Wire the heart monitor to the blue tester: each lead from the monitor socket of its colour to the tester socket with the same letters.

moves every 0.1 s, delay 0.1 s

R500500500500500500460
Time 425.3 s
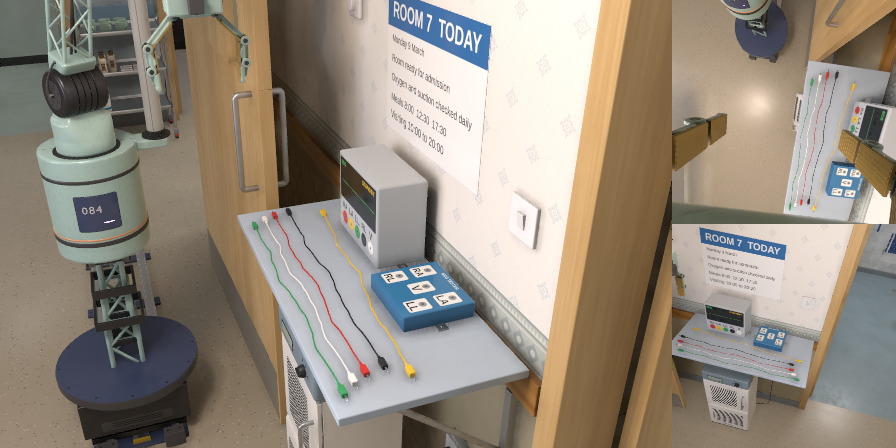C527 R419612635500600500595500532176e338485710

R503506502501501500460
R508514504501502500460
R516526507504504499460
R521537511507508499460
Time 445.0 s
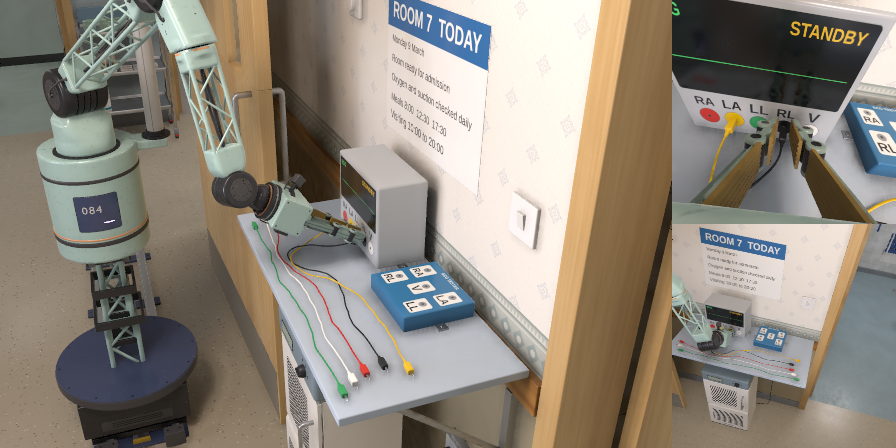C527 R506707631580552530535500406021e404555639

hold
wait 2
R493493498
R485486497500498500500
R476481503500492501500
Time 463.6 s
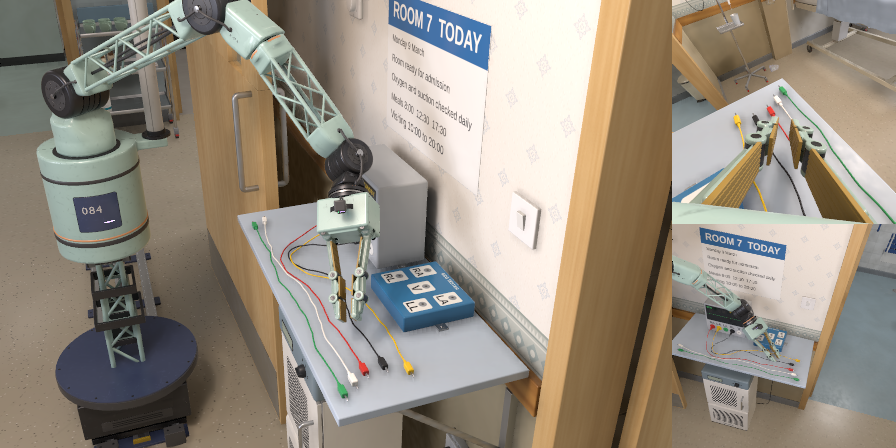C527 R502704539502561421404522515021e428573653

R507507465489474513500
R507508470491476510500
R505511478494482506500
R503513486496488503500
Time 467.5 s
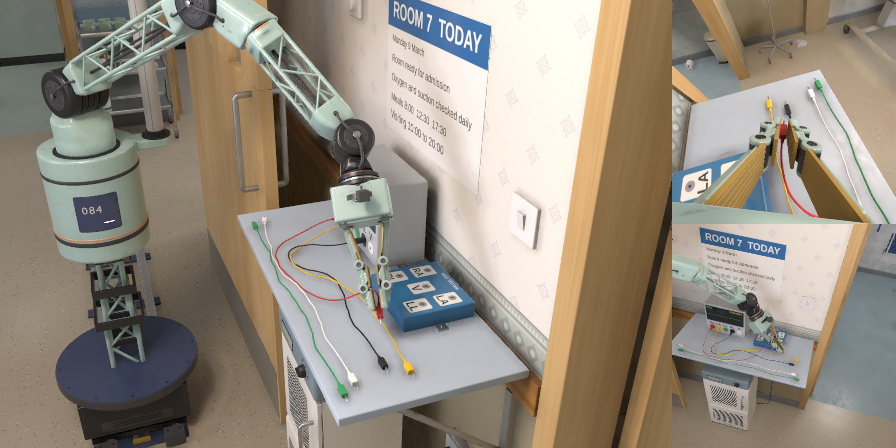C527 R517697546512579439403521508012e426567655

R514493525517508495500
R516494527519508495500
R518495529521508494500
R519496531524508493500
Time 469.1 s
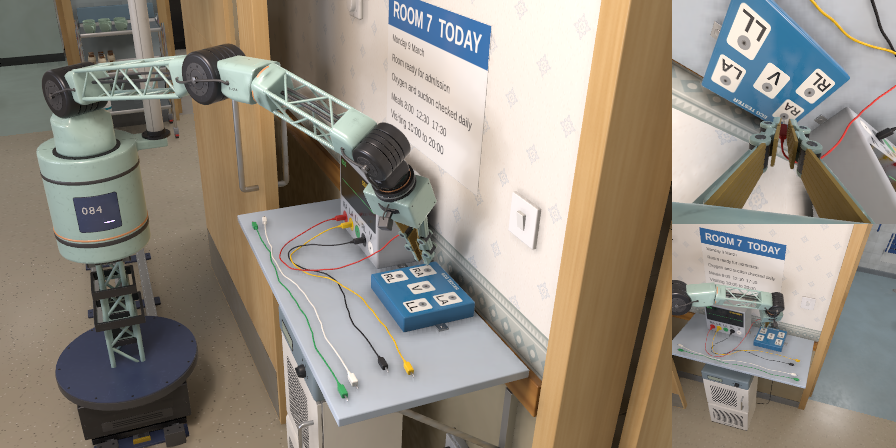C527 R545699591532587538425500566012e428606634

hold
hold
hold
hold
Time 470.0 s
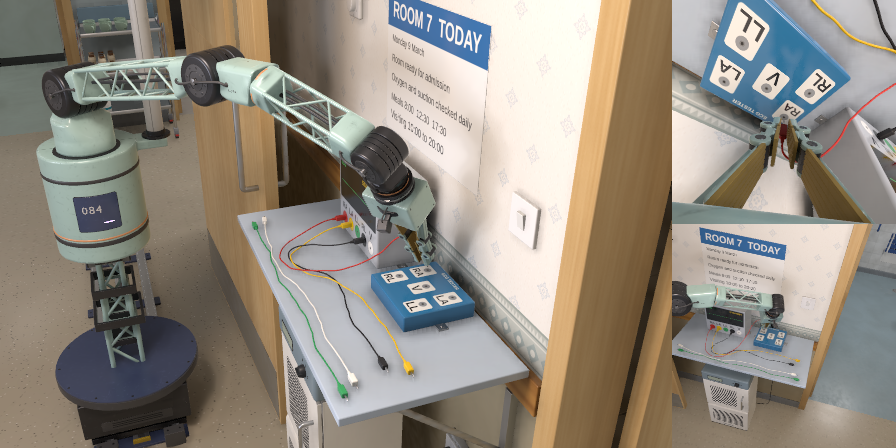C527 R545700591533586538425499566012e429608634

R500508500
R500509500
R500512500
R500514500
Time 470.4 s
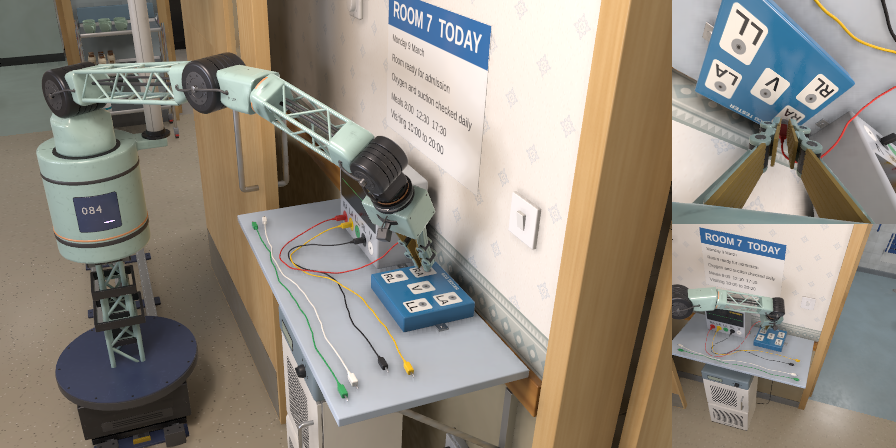C527 R545704590533586539425499566012e429610633

R500514501
R500513501
hold
hold
R500505501
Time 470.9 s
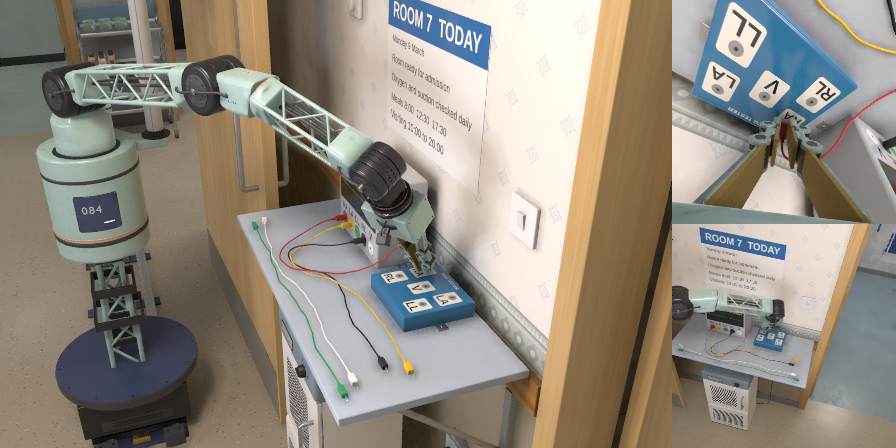C527 R545705590534585540425499566012e428611633

R500500501
R500499501
hold
hold
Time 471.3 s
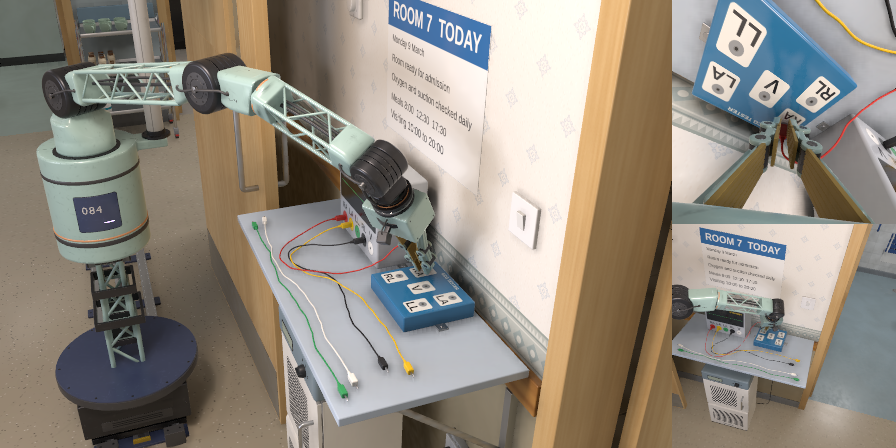C527 R545705591533586539425499566012e429610633

R499500500500500500510
R499500500500500500509
hold
R500500500
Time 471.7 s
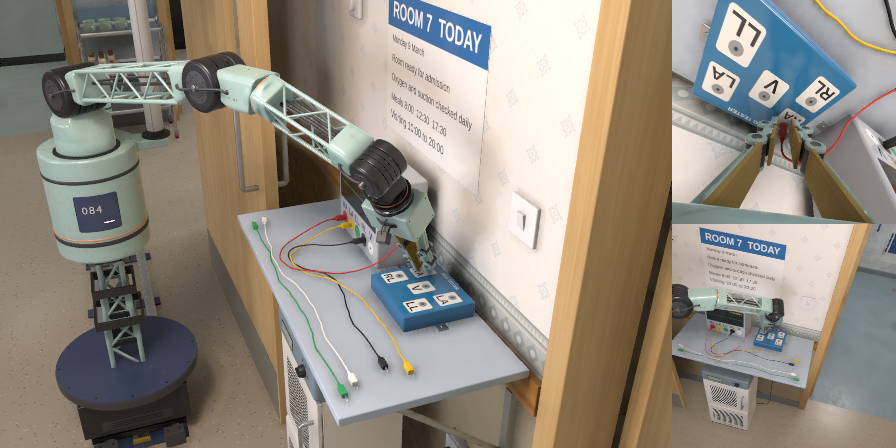C527 R545705591533586539425499566022e429609633

hold
hold
hold
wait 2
R495492493
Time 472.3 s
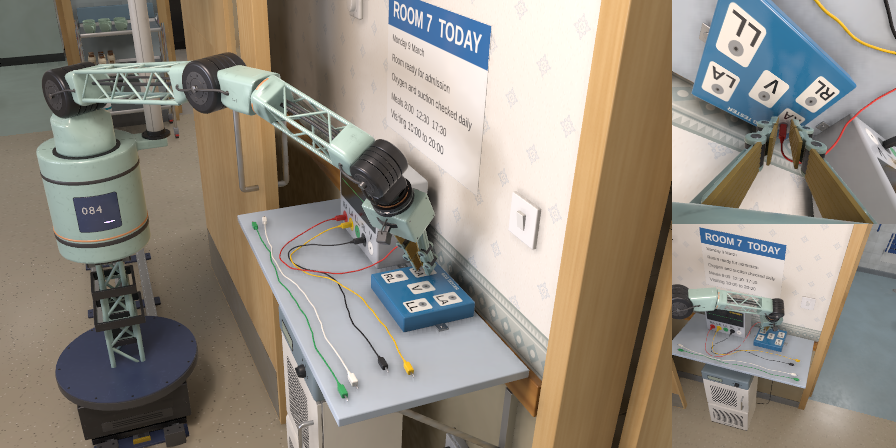C527 R545705591533586539425499566021e429610633

R489485486497499501500
R485485479489496503500
R485489476481492505500
R485492475476491507500
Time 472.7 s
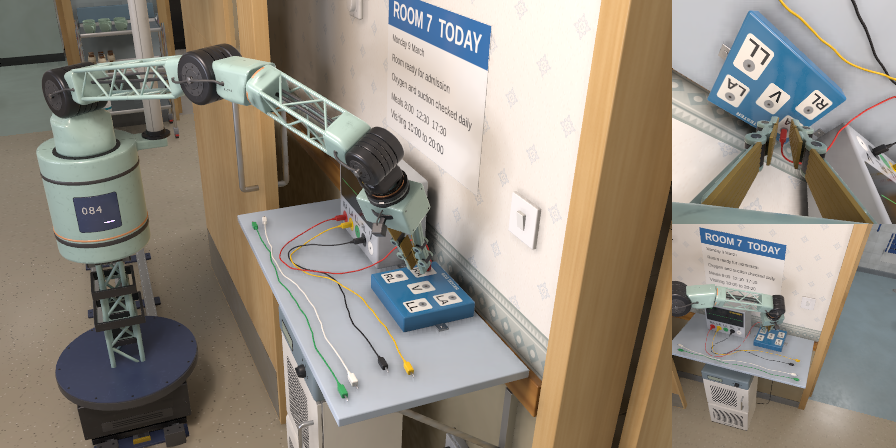C527 R540700583530590531422505562021e427605633

R486494474473491508500
R487495475471490508500
R487496475471490508500
R486496475471491508500
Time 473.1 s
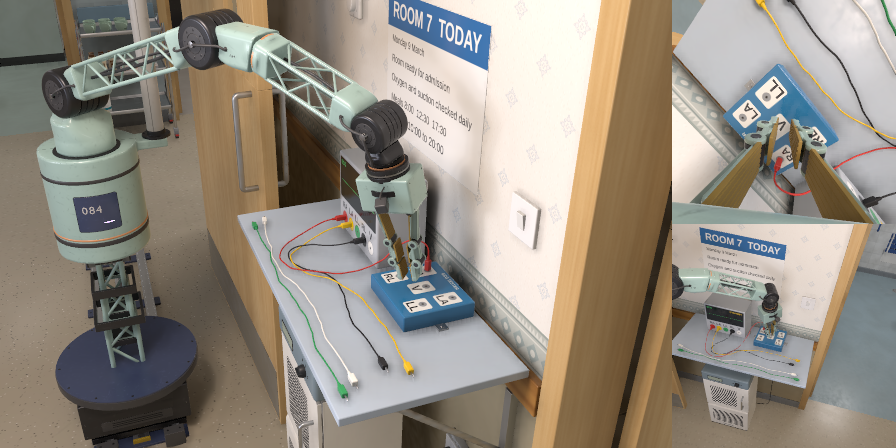C527 R533697571518598494412519543021e428583645

R486498473472490508500
R487499474473489508500
R488500473474490507500
R489501475477490506500
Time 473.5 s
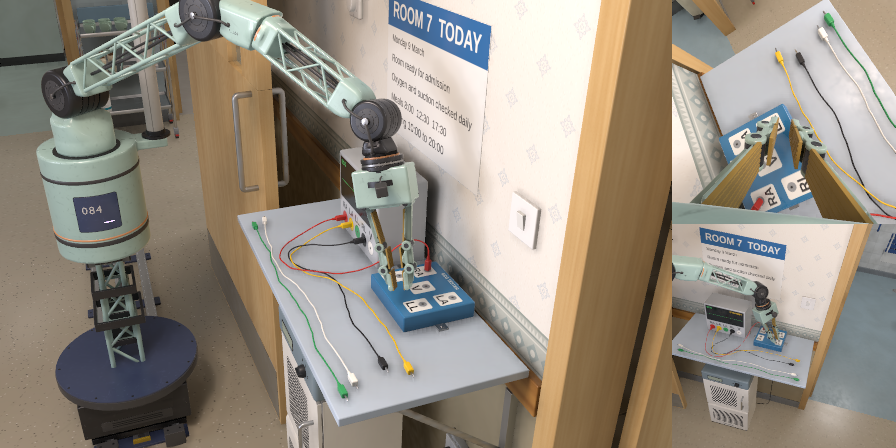C527 R527697558514591461405523521021e428571653

R490502477479490506500
R490504477481491506500
R491505478483491505500
R491505478485492504500
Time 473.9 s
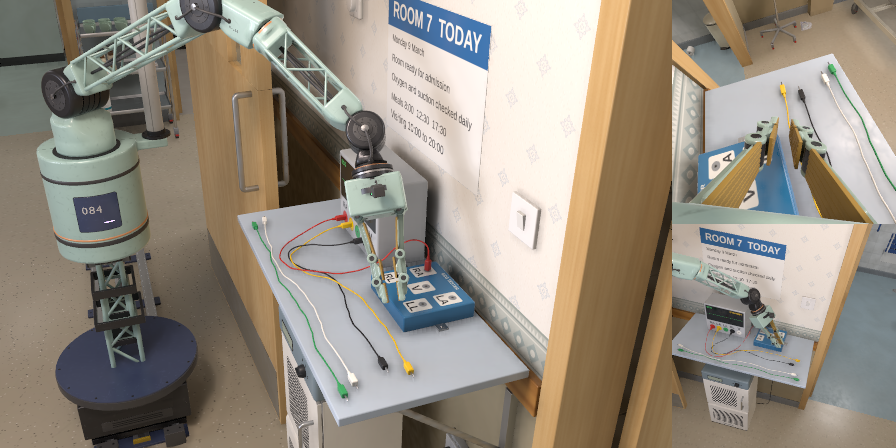C527 R523699548515579440402519500021e428569655

R491505479486492504500
R492506479486491504500
R491508479487491504500
R492509479488492503500
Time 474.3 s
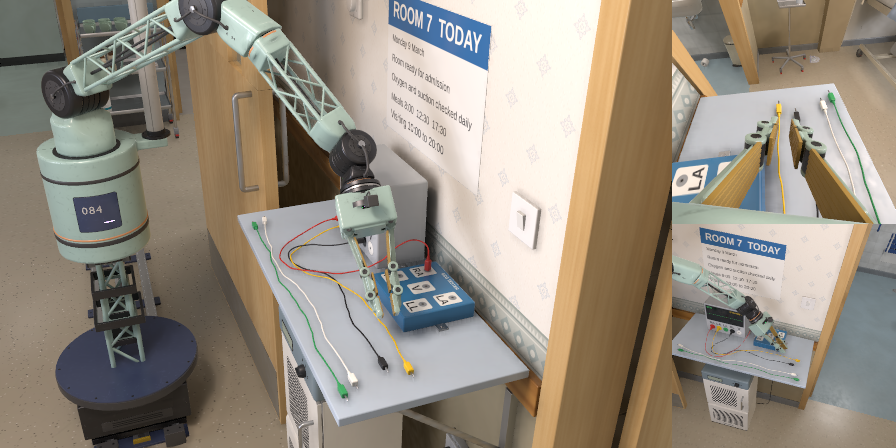C527 R519701539520567428402512484021e427571653

R492509478487492503500
R492511478487491503500
R493513478488492503500
R496514481490494502500
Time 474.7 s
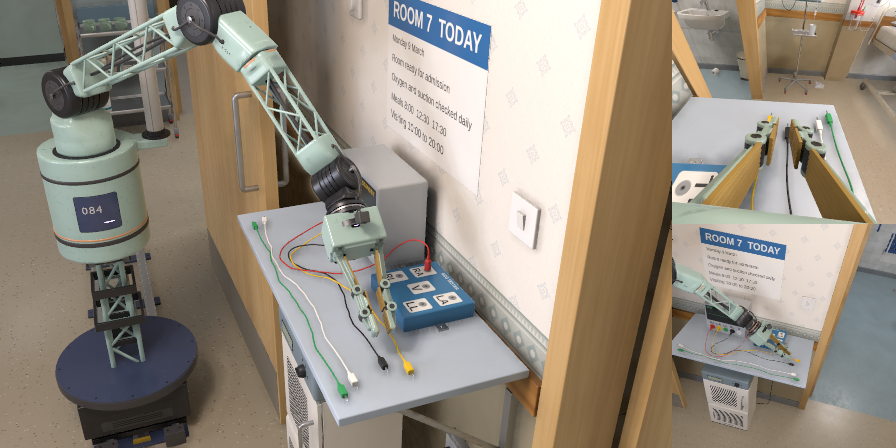C527 R516705529526555420404503471021e427577647

R498514487493496501500
R499507493
R499502498499499500500
hold
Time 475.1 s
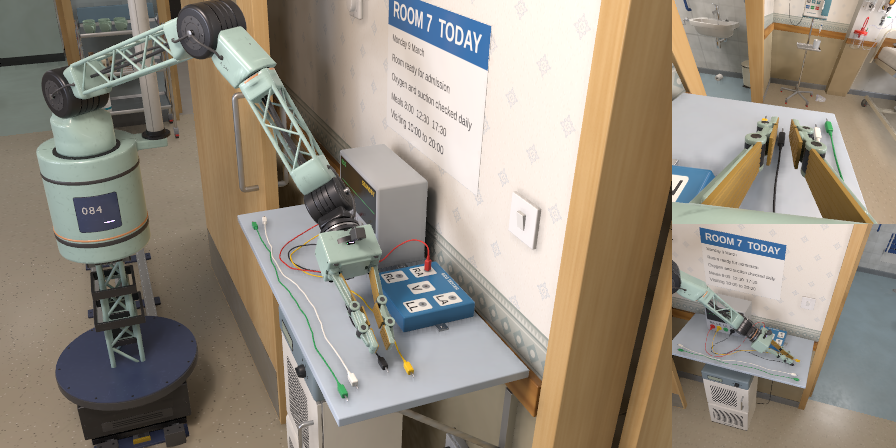C527 R516709525529550418406500467021e427582645

hold
hold
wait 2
R501509498500501500500
R502517497500502500500
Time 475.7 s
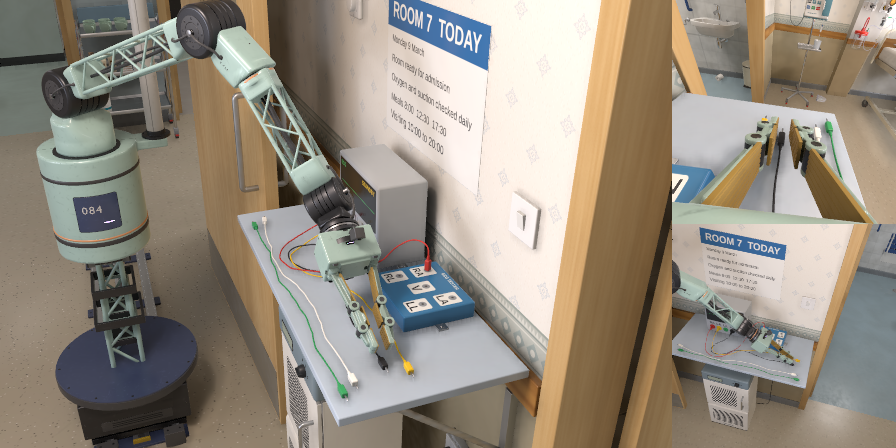C527 R516709525529550418406500466021e427581644

R502517498500502500500
R500509500
R500504501
hold
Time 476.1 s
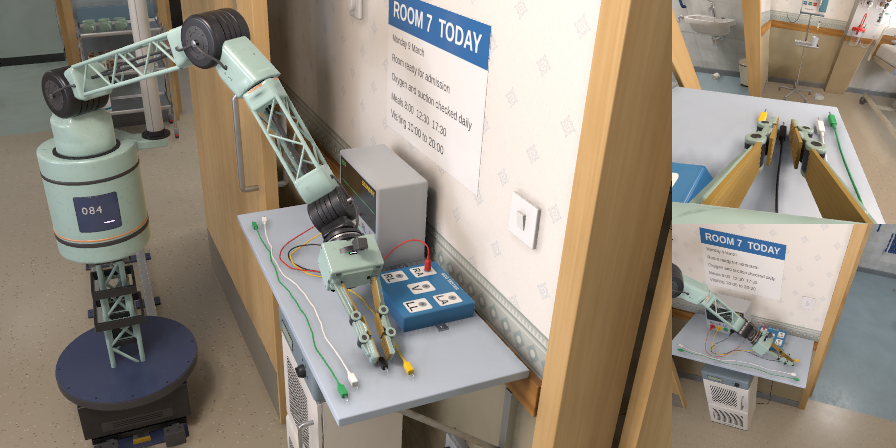C527 R516715525527550418405500469021e429587644

hold
hold
R500500500500500500479
hold
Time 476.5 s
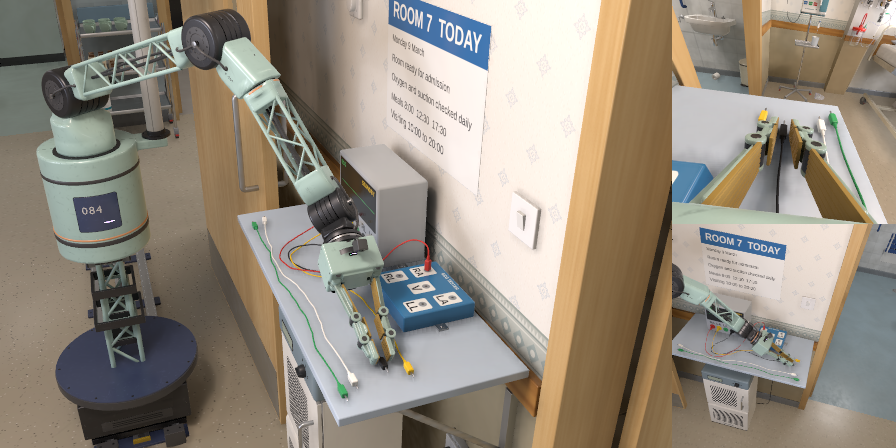C527 R516716525527550418405500469021e429587644

hold
hold
hold
hold
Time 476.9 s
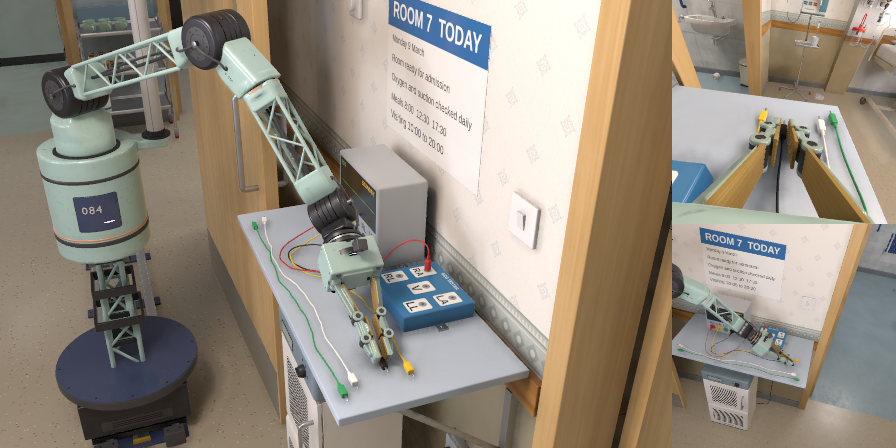C527 R516716525527550418405500469012e429587644

R500499501
R500492505502501500500
R500485510505503500500
R501482515509505500500
R503483518512507499500
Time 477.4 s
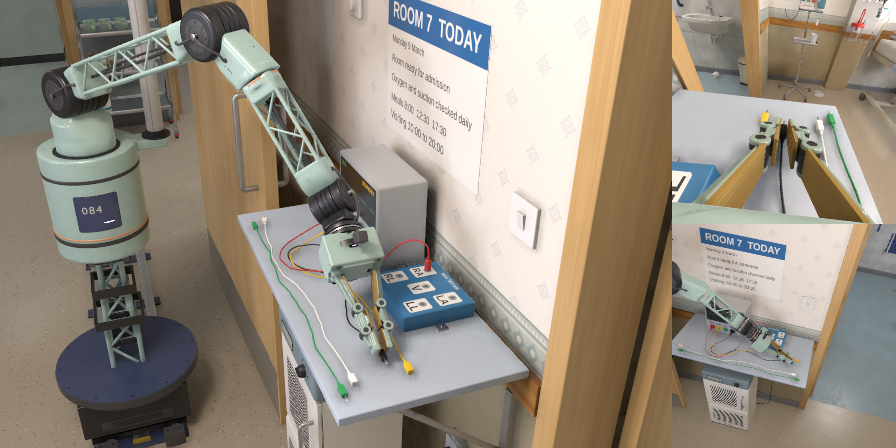C527 R516710529525555420404503472012e428581647

R504485519513508498500
R504487518512507498500
R505488517512507499500
R504489517512507499500
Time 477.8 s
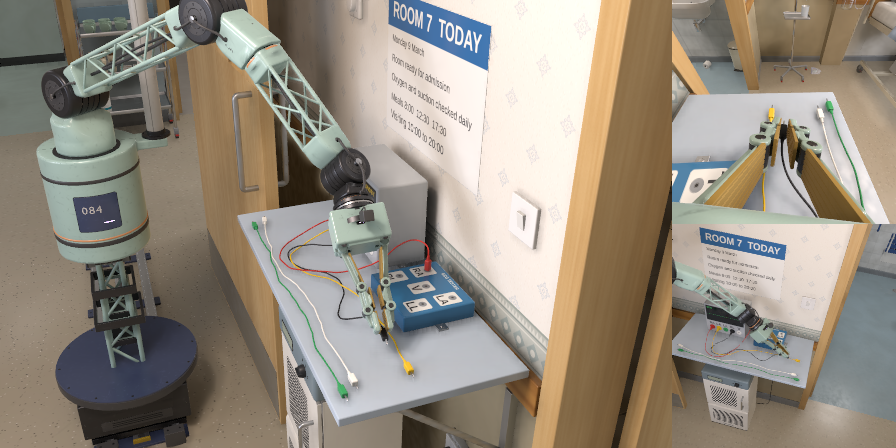C527 R518704536518567428402510484012e428574651

R505489518513507498500
R505490518513506498500
R505490519514507498500
R506490521516508498500
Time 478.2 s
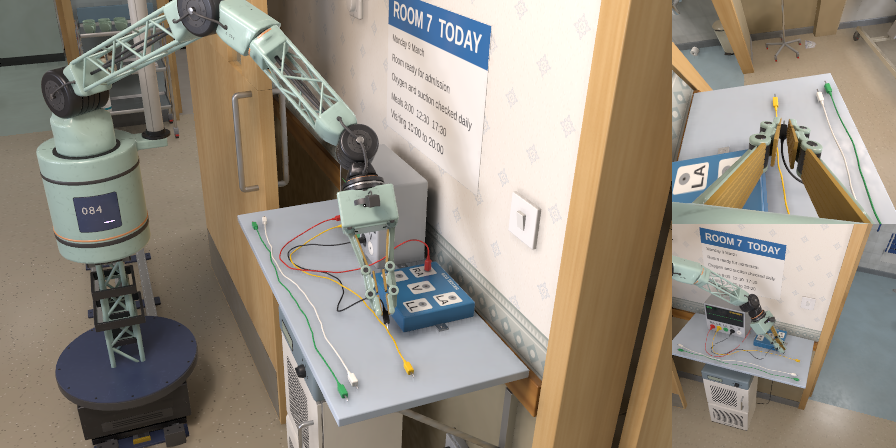C527 R520699544513579440401514497012e427570653

R506490523517508497500
R506490525519508497500
R506490527522509496500
R508491529525510496500
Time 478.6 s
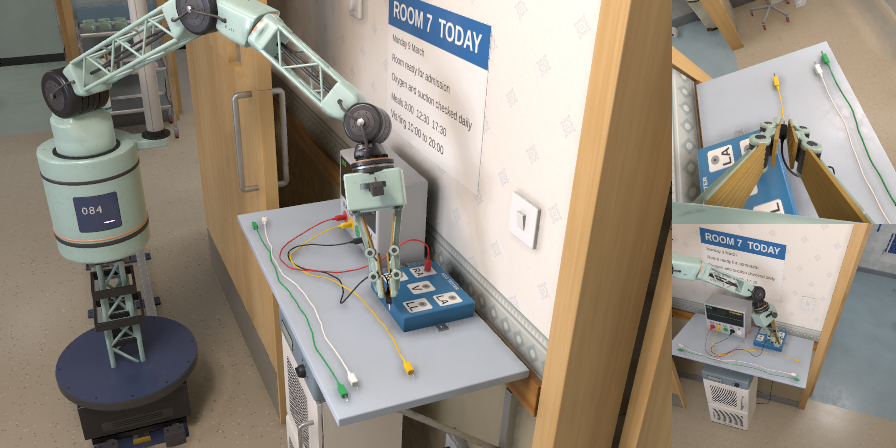C527 R522695555510592462403517515012e426570651

R508493530526509496500
R507497529527508495500
R506498529528508494500
R506500528528508494500
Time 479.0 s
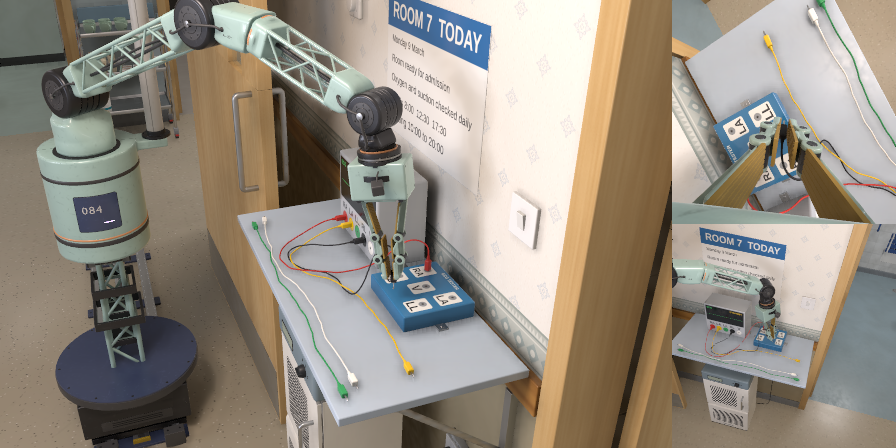C527 R525692569513599496407513534012e425580644

R506502527528508494500
R505506527528507494500
R504509525527507494500
R504512520523506494500
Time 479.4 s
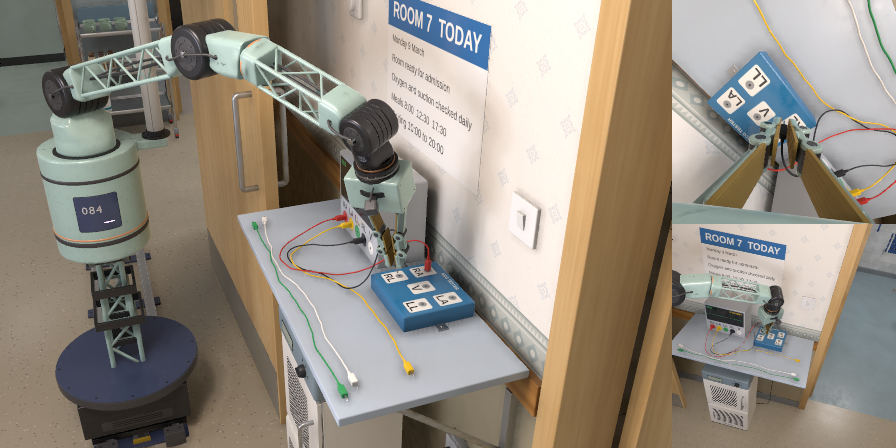C527 R528694581521593530412504548012e424595633

R502516513516504496500
R500514507509502498500
R500508503504501499500
hold
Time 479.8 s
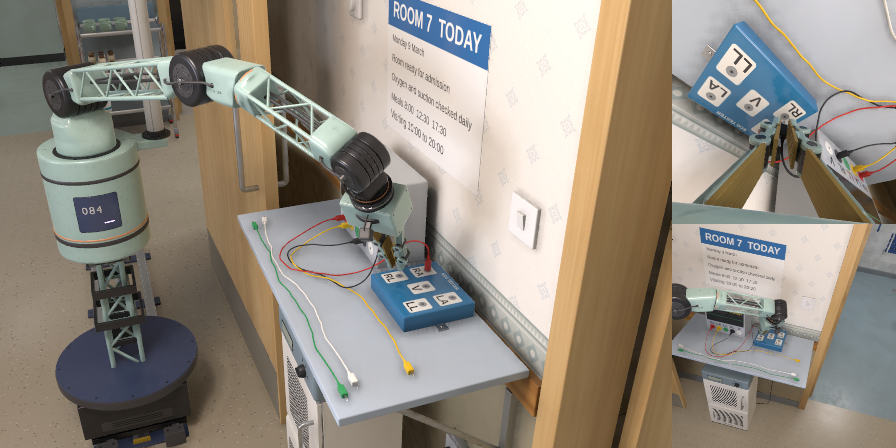C527 R529698584526587543414500552012e423605628

hold
hold
hold
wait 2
R500504499
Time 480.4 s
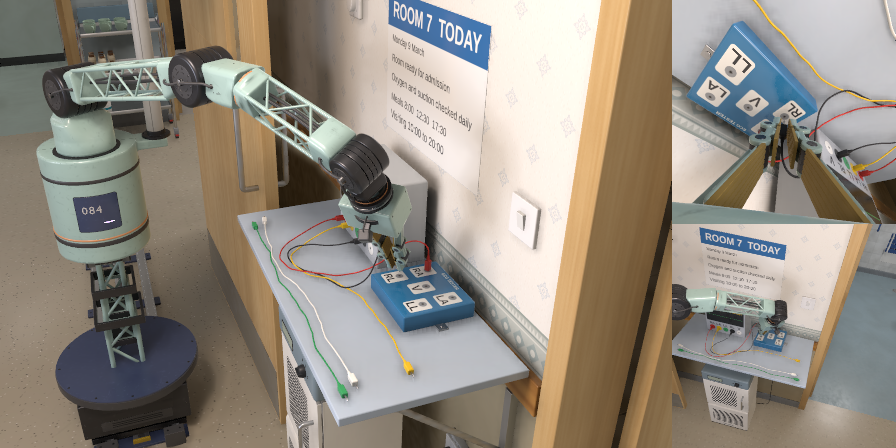C527 R529699584526587543414500552012e423605628

R500508499501500499500
R500509499
R499508500
R500509500
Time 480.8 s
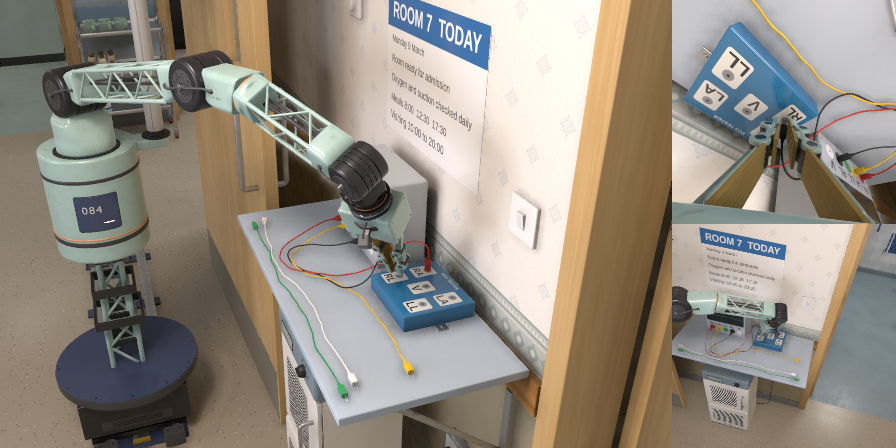C527 R528702584527586544414500552012e422607627

R500512500
R500514500
R500513500
R500511501
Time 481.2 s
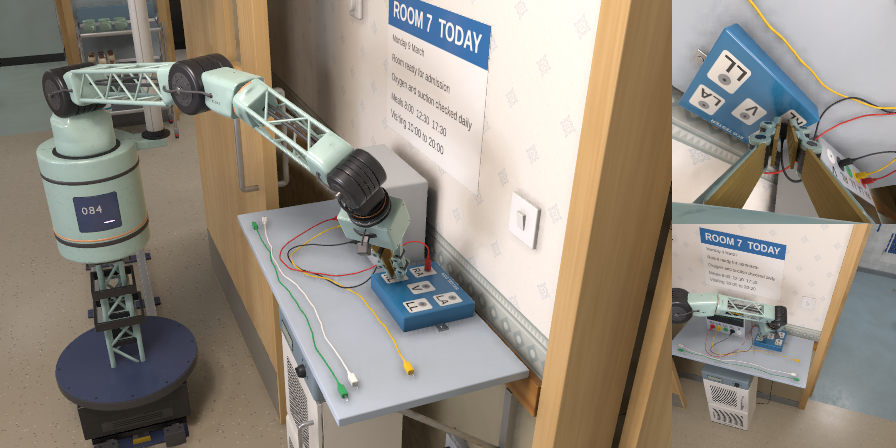C527 R528705584527585545414500552012e422609627

hold
hold
R500505500
R500500501
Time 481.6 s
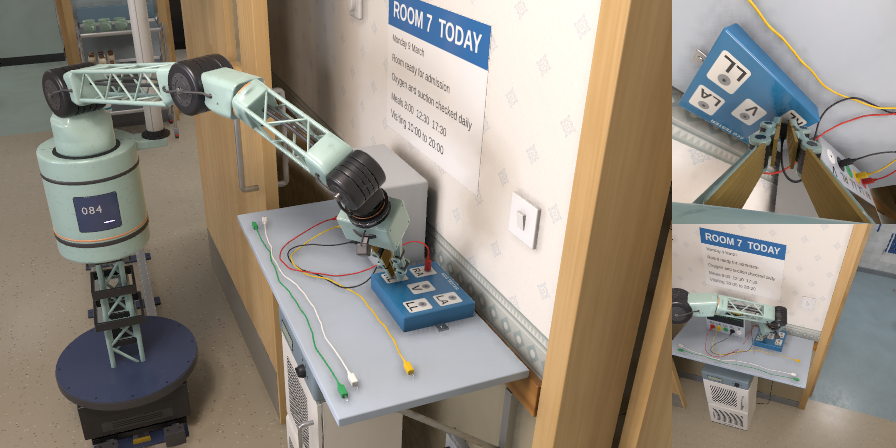C527 R528705584527585544414500552012e422609627

R500499501
hold
hold
R500499500501499501510
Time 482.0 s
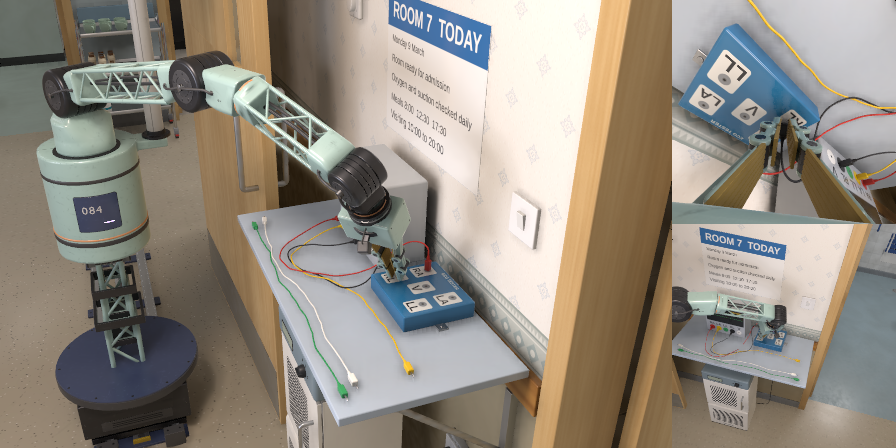C527 R529705584527586543414500552012e423607627

R500499500501500500509
R500500500500500500500
R499500500
hold
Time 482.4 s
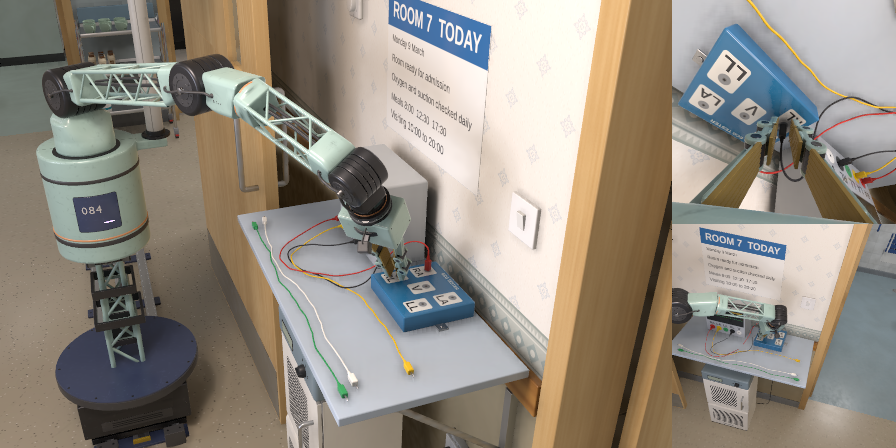C527 R528705584526586544414500552021e423609627

hold
hold
hold
hold
R496493493
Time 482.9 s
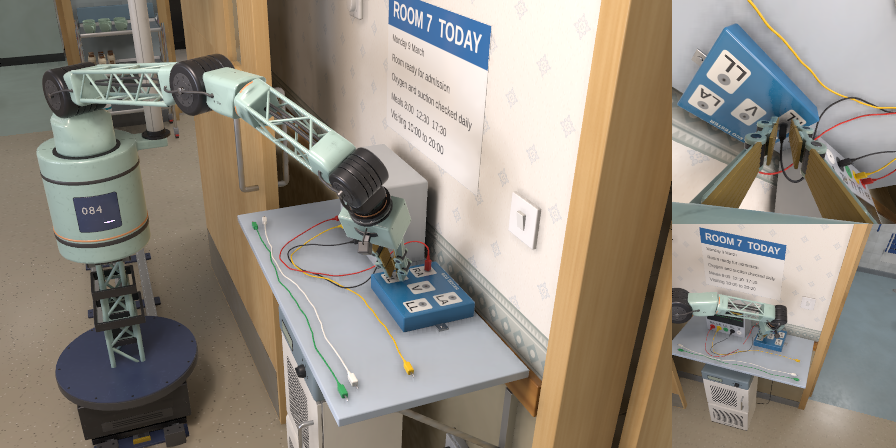C527 R528705584526586544414500552021e423609627

R492486485498499500500
R489486478490497502500
R489492475482495505500
R490496475477494506500
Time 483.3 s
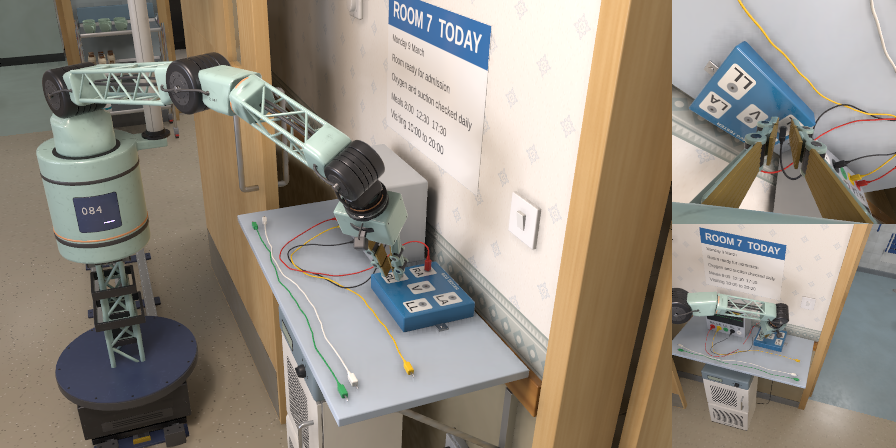C527 R525700577523590536413503549021e422603628

R490499473474494507500
R490498474473494507500
R490498474473493507500
R490499473473493507500
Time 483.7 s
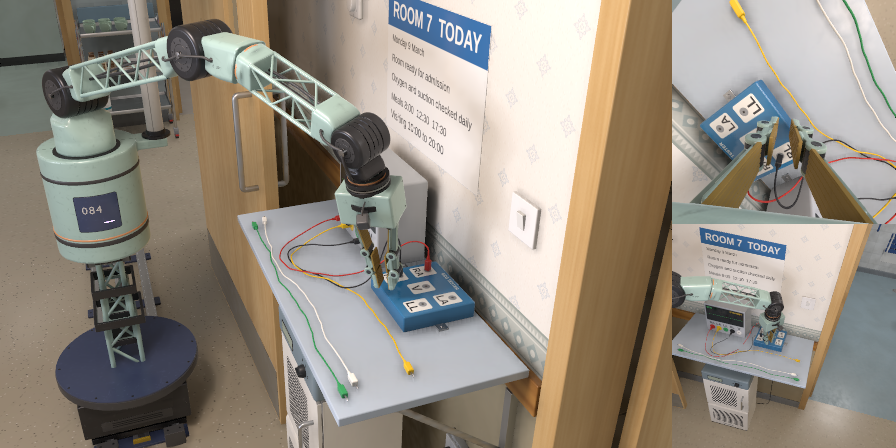C527 R520700565514599505408511538021e423585638

R489500472472492507500
R489501471473491506500
R488501470474491505500
R488502471476491505500
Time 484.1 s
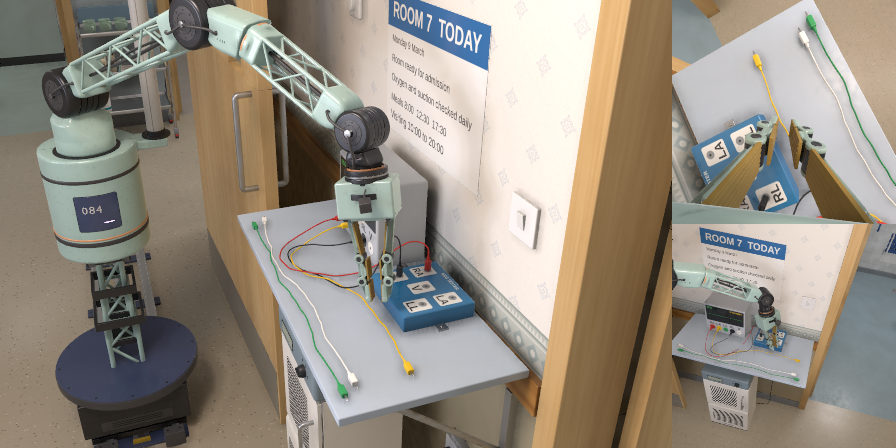C527 R515700552508595470403515521021e423573646

R489501473478490504500
R490502475480491503500
R490503476483491503500
R491503478485492503500
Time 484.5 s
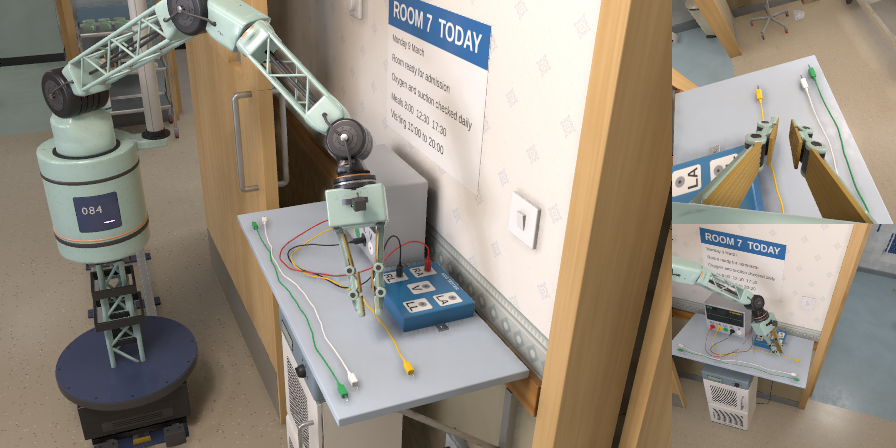C527 R511701541510584447401515504021e422569648

R490503479486492502500
R491503480487492501500
R492504481489493501500
R492504482490493502500
